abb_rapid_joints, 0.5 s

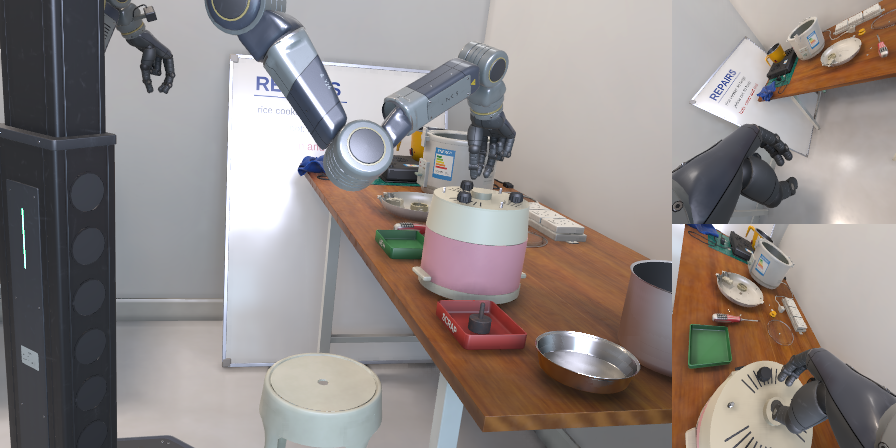R joints 77 47 -46 86 50 -83 -21, 469 -498 238, 0 0 -100, 100 -1 0, 29, tips 16 29 123, 23 72 125, 6 73 125, -10 40 64, -21 39 58. L joints 60 33 -30 127 40 -115 -3, 385 310 314, 0 0 -100, -100 9 0, 23, tips 15 -28 124, 24 -66 126, 7 -66 125, -10 -40 66, -22 -39 60. Torso joints 638. Base. Camera -731 -883 460, 83 48 -28, 52 -85 9
T_ROB_R: MoveAbsJ [77.1,47.0,-45.5,85.7,50.0,-83.0,-20.6], vmax, fine, tool0;
T_ROB_R: g_MoveTo 28.8;
T_ROB_R: Set_thumb [15.9,28.7,122.7];
T_ROB_R: Set_index [22.9,71.9,124.7];
T_ROB_R: Set_middle [6.0,73.2,124.6];
T_ROB_R: Set_ring [-9.7,40.0,64.2];
T_ROB_R: Set_little [-21.5,39.0,58.0];
T_ROB_L: MoveAbsJ [60.0,33.2,-30.1,127.4,40.4,-115.2,-3.2], vmax, fine, tool0;
T_ROB_L: g_MoveTo 23.4;
T_ROB_L: Set_thumb [15.4,-27.8,124.2];
T_ROB_L: Set_index [24.1,-66.3,125.9];
T_ROB_L: Set_middle [6.5,-66.0,124.7];
T_ROB_L: Set_ring [-10.2,-40.0,66.1];
T_ROB_L: Set_little [-21.7,-38.6,59.8];
Set_torso [638.2];
Set_base [0.0,0.0,0.0];

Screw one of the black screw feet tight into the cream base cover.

T_ROB_R: MoveAbsJ [72.1,51.9,-46.7,78.7,59.8,-83.4,-32.7], vmax, fine, tool0;
T_ROB_R: g_MoveTo 45.5;
T_ROB_R: Set_thumb [15.3,16.2,124.3];
T_ROB_R: Set_index [23.2,77.1,125.1];
T_ROB_R: Set_middle [6.0,77.0,125.8];
T_ROB_R: Set_ring [-9.8,40.3,65.4];
T_ROB_R: Set_little [-21.5,39.4,59.3];
T_ROB_L: MoveAbsJ [60.0,33.4,-30.0,127.5,40.6,-115.4,-3.1], vmax, fine, tool0;
T_ROB_L: g_MoveTo 23.5;
T_ROB_L: Set_thumb [15.2,-27.6,124.2];
T_ROB_L: Set_index [24.1,-66.2,125.9];
T_ROB_L: Set_middle [6.6,-66.1,124.7];
T_ROB_L: Set_ring [-10.2,-39.9,66.0];
T_ROB_L: Set_little [-21.4,-38.6,59.9];
